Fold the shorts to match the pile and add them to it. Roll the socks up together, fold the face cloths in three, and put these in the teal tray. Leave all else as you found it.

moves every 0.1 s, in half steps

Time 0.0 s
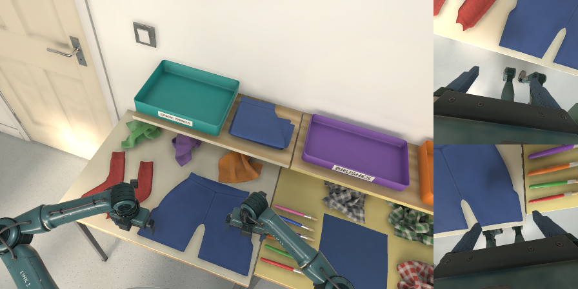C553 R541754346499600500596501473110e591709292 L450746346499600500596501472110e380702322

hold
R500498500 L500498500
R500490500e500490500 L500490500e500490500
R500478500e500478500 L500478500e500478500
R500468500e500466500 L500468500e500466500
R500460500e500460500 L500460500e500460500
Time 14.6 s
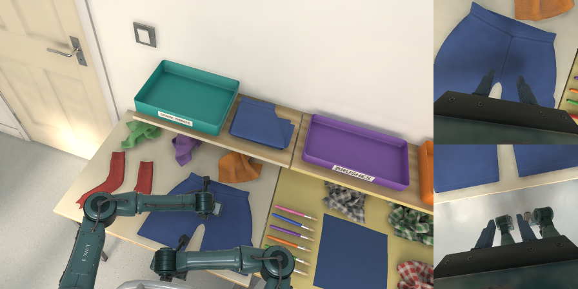C553 R483770319504599514596500473046e555711309 L510771377510593536596500473048e432704342

hold
hold
B501502500
B504506499
B509512497
B513519496
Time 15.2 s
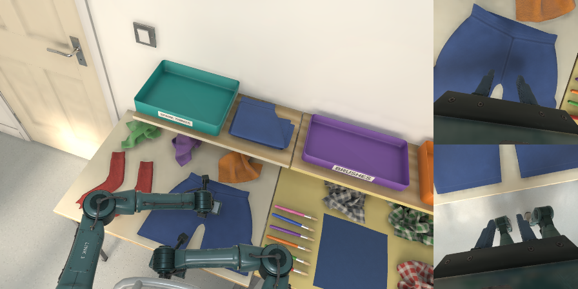C553 R481770321504599514596500473046e554711311 L509771379510593536596500472048e431704345

B517525495
B520529494
B523532493
B524534493
B525535493
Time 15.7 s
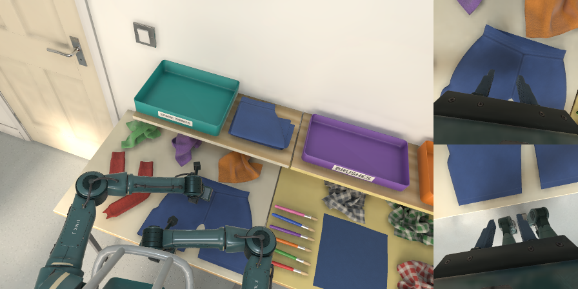C553 R471770336504599514596500471046e543711325 L500771393511593535595500470048e422704360

B525535493
B524534493
B522532493
B519528494
B516523495
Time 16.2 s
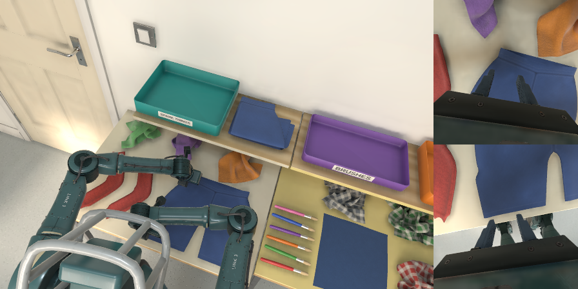C553 R460770353505599513595500468046e532711340 L490771410512593535595500468048e411704379

B513518497
B509512498
B504506499
hold
hold
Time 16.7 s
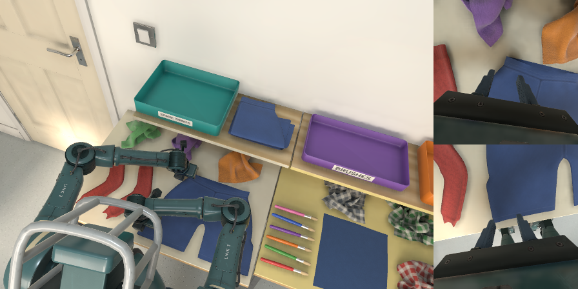C553 R457770358505599514595500467046e529711345 L487771415512593535594500467048e408704385

hold
hold
R491520506 L515516503
R482540511 L528534509
R480552512 L530546509
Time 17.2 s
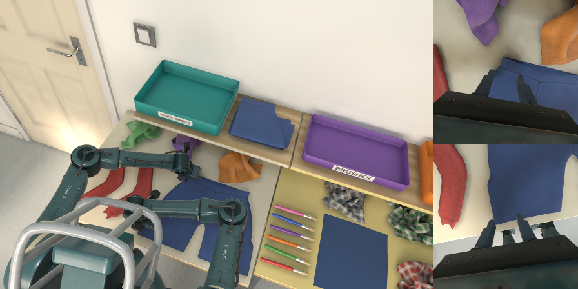C553 R455776360505599513595500467046e527713345 L491776416512593535594500467048e411706384

R483552509 L524548508
R491552506 L515550503
R496550503 L504550501
R500538500 L500536502
R500520500 L500518502
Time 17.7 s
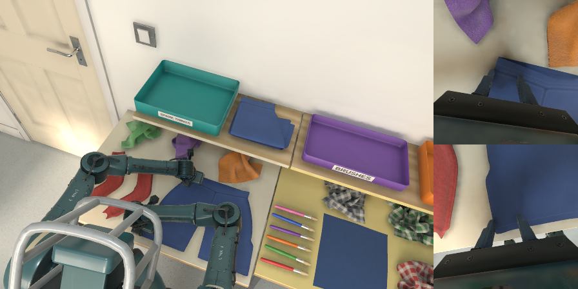C553 R453788360505599513595500467046e523719345 L494787417512593535594500467048e416714383

R500510500 L500510500
R500508500 L500510500
R500510500 L500510500
R500510500 L500508500
hold
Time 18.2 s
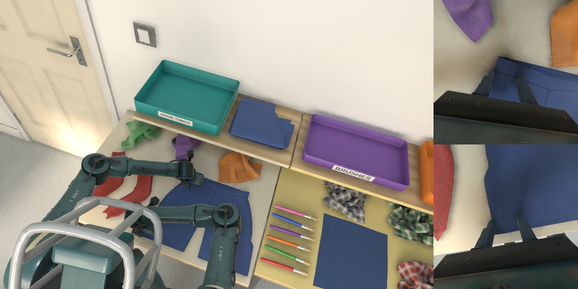C553 R453790360505599513595500467046e523721344 L494790417512593535594500467048e417716383

L500502500
hold
R500502500
hold
R502504500 L500504500
R502508500 L500506500e502496500
R504510499 L500508500
R504512499 L500506500500498500497
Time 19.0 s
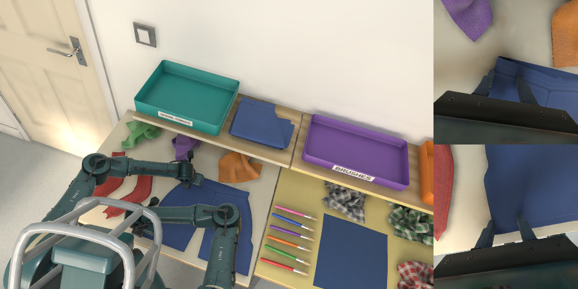C553 R453790360504599514595500467046e523721344 L494790417512593535594500467048e417715382

L500506500500498500508
L500506500500500500500
hold
hold
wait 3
R506512499498500500496 L502506500500500500496
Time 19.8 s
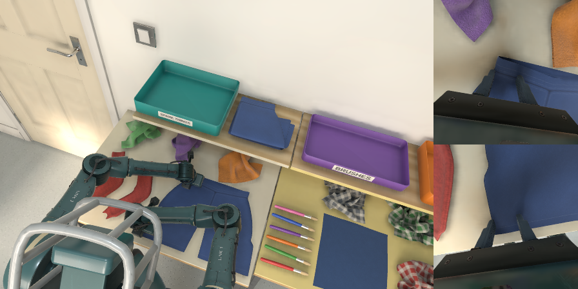C553 R453790360504599514595500468046e523721344 L494790416512593536595500467046e417715382

R508510499498500500492 L504506499500500500491
R508508499 L504506499
R506508499500500500495 L502506500498500498496
R506506499 L504506499
R506506497500500500495 L504506499498500500495
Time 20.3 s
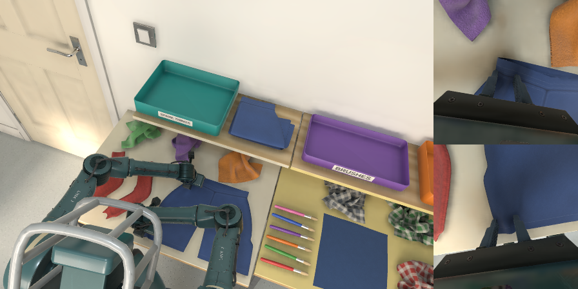C553 R454790360504599513595500467029e524721344 L495790416513593536594500467029e418716382

R506508497 L506506499
R506508497500500500496 L504506499500500500495
L504506499
R506508499500500500495 L504506499500500500495
L506506499
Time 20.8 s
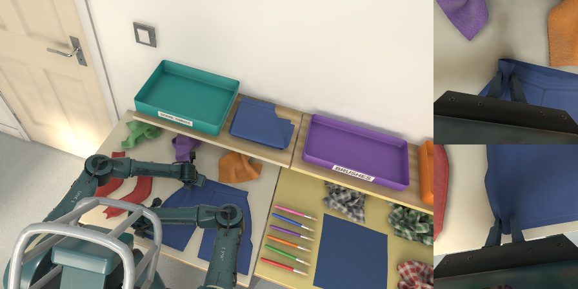C553 R455790360504599514595500468019e525721344 L496790416512593536594500467019e419716382

R506508497498500500495 L506506499500500500495
R508508497 L506506499
R506508497498500500495 L504506499500500500496
R506508497 L504506499
R506508497500500500496 L504506499498500498496
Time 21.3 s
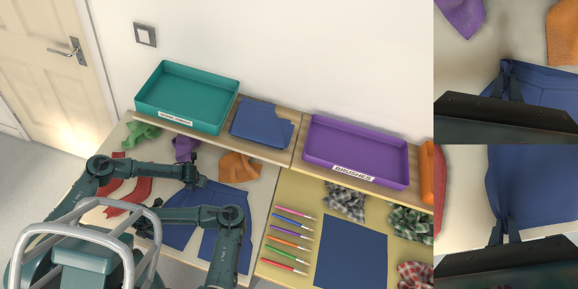C553 R456790359504599513595500467010e527721344 L497790415512593536594500467010e420716382

L506506499
R506508497500500500495 L504506499500498500495
R506508497498500498495 L504506499500500500495
R506508497 L504508499500500500500
hold
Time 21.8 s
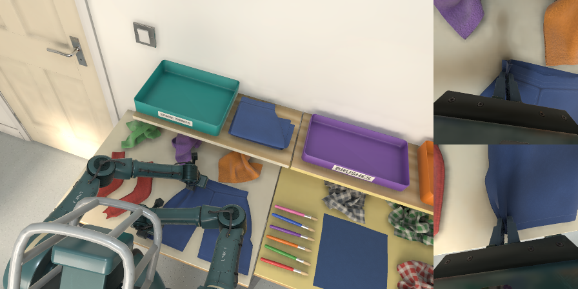C553 R457790359505599513595500468008e527720344 L498790415512593536595500467005e421716381

hold
hold
R502496500500500502500 L502502500
R502486500501500504500 L502496500500500502500
R502472500499500506500 L502488502501500504500
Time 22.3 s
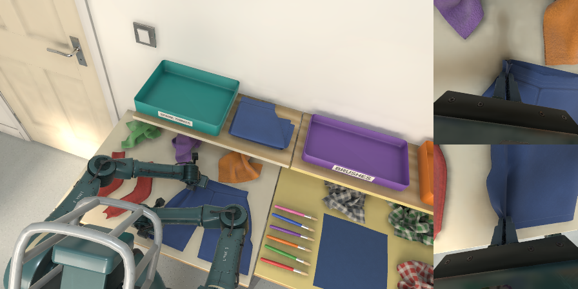C553 R458788359503599514595502468004e529720343 L498790415511593536595501467005e421716381

R504460497499500508500 L502480502503500506500
R509452496502498510500 L504476499503500508500
R515450493502498512490 L508474497504500509500
R519450492502500512500 L511476496504500509500
R523454492500500512500 L513478495503500508500
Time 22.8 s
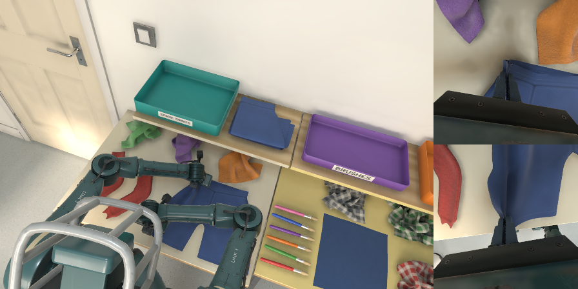C553 R461775358493599515594511468004e538714341 L500783414504592539594509467005e426712380

R529456491500498510500 L514478497503500508500
R531458490502498510500 L515478495503500508500
R534460488502500510500 L519482494503502508500
R538464487500500510500 L519484494503502508500e532486488
R540466486500500510500 L521484494503500508500
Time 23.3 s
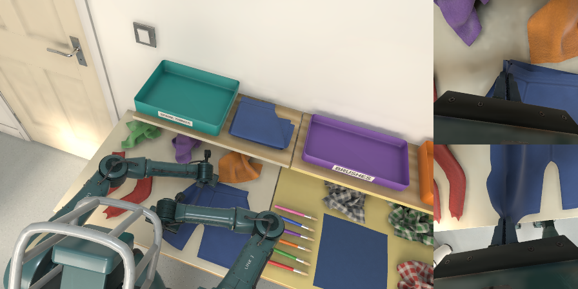C553 R470765354484597516593521469003e551710335 L505778413498591541593517467005e433709378

R540470487502498510500 L521484494503500508500
R542472486502498510500 L521486494503500506500
R546476485500500510500 L521488494503500506500
R548478485500500510500 L523490492503500506500
R548482485502500510500 L525490491503500508500
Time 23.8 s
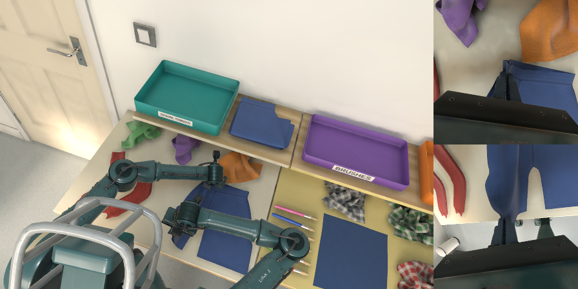C553 R482758351475595518591530470003e566709322 L510775411493590544592523468005e441708373

R548484483501500508500 L525492493503500508500
R548486483501498508500 L525494491503500506500
R546490485499498508500 L521496492503502506500
R542494486499500508500 L519498494503502506500
R533496490501500508500 L515498495503500506500
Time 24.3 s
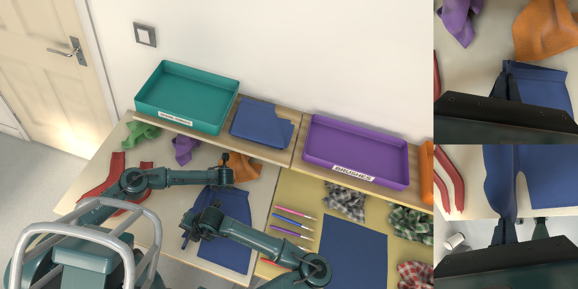C553 R494755347468593519588537471003e578710305 L516773409488588546590529468005e451709367

R525498491 L511498496
R513500495
R504500499 L502500500
hold
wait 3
R500500500500500502500
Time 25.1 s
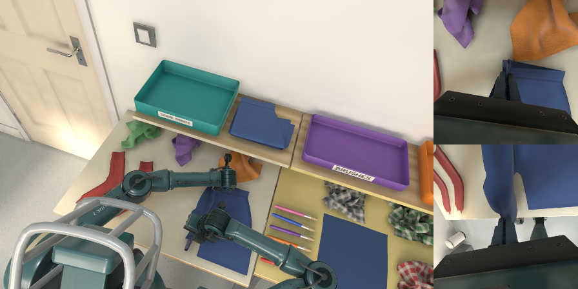C553 R497755346467592519588538471003e580710300 L518773408487588546590530469005e453710365

hold
hold
R496500501 L496500503 B500498500
R490500502 L491500504 B500496500
R486500503 L487500504 B501493500
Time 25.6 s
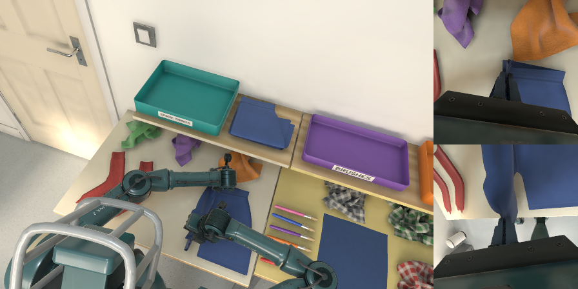C553 R496755346466592519588538471003e581710300 L517773408487588546590530468005e453709365

R482500503 L481500506 B501491500
R477500506 L479500506 B501488500
R472500505 L475500507 B501487500
R470498505 L472500505e475486521 B502486500
R470500505 L470500505 B502485500
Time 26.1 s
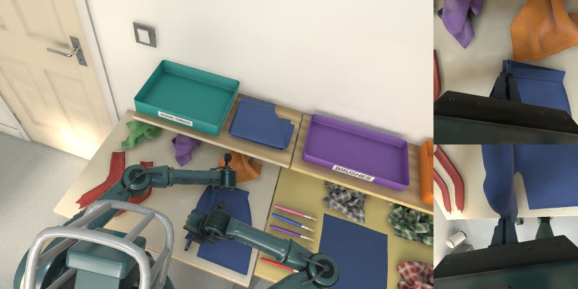C553 R496755346466592519588538471003e583711306 L517773408487588546590530468005e452707369

R471500507 L471500507 B502485500
R475500507 L473500507 B501486500
R476500504 L475500507 B501488500
R480498502 L481500506 B501490500
R484498503 L486500503 B501493500
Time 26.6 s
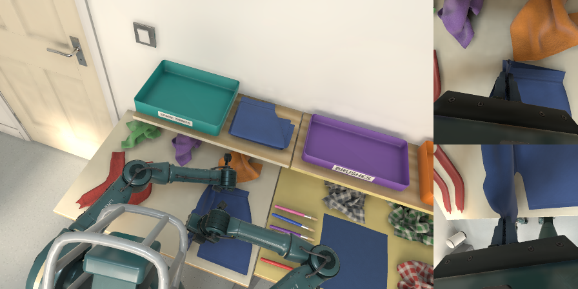C553 R496755346466592519588538471003e586711312 L518773409487588546590530468005e452706372

R491500504 L490500502 B500495500
R494500501
L498500500
R498500500 L498500500 B501499500
R494500501 L494500501 B501498500
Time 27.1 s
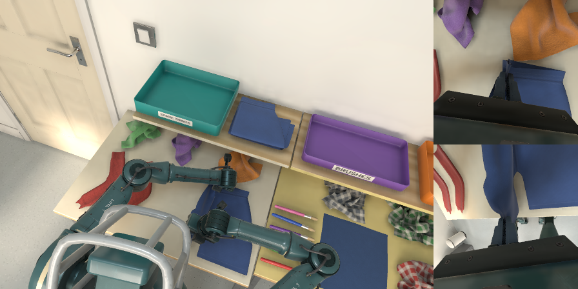C553 R496755346466592519588538471003e586711313 L517773408487588546590530468005e452705372

R494500501 L494500503 B501497500
R492500501 L492500503 B500496500
R490500502 L490500502 B500495500
R488500502 L488500502 B500494500
R486500503 L487500504 B501493500
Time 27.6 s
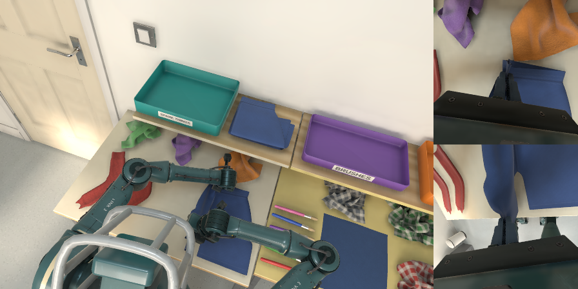C553 R496755346466592519588538471003e586711315 L517773408487588546590530468005e452705373

R484500503 L485502505 B501492500
R484500503 L484502503 B501492500
R482498503 L482500503 B501491500
R480498504 L483498505 B501491500
R480500504e481492518 L481500506 B501490500
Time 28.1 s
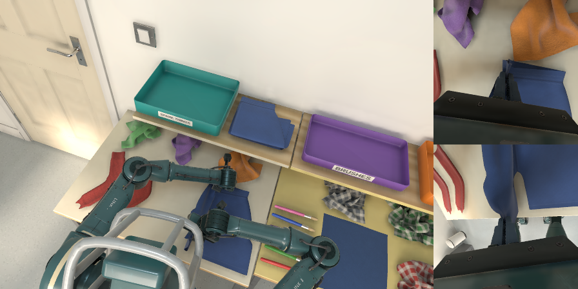C553 R496755346466592519588538471003e587711318 L517773409487588546590530468005e452704374

R480500504 L480500504 B501490500
R478498504 L479500506 B501490500
R478500504 L479500506 B501489500
R478500504 L479500506 B501489500
R478500504 L479500506 B501489500
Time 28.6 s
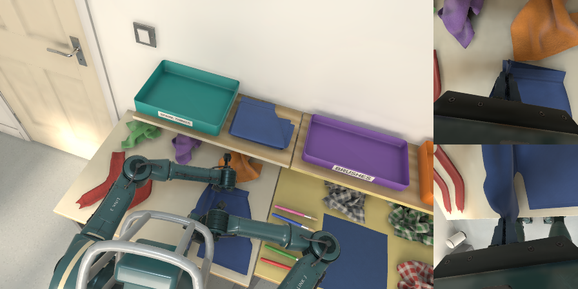C553 R496755346466592519588538471003e588710321 L517773408487588546590529468005e452704374

R478500504 L479500506e483490505 B501489500
R478500504 L479500506 B501489500
R478500504 L478500504 B502489500
R478500504 L478502504 B502490500
R481500506 L481500506 B501490500
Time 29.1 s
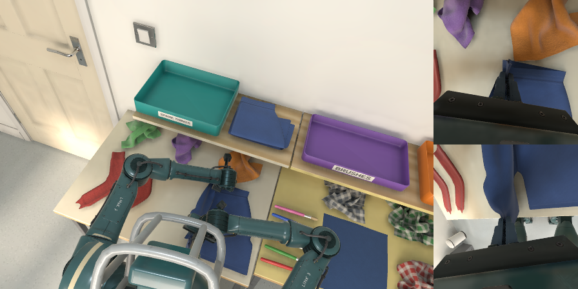C553 R496755346466592519588538471003e588709324 L517773409487588546590530468005e453702375

R480498504 L481500506 B501491500
R482498501 L483500505 B501491500
R482500503 L483500505 B501491500
R485500505 L484500503 B500492500
R486500503 L486500503 B500493500
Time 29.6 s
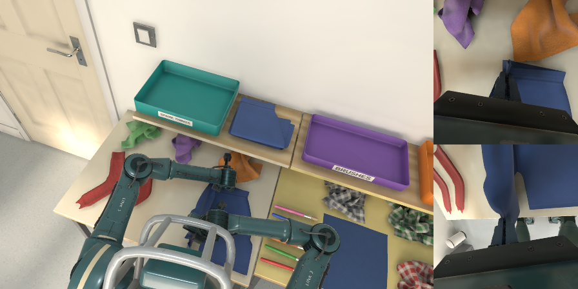C553 R496755346466592519588538471003e589709326 L517773409487588546590530468005e453702375

R486500503 L487500504 B501494500
R488500502 L489500504 B501494500
R490498502 L492500501 B501495500
R492498501 L492500501 B500496500
R494500501 B500497500
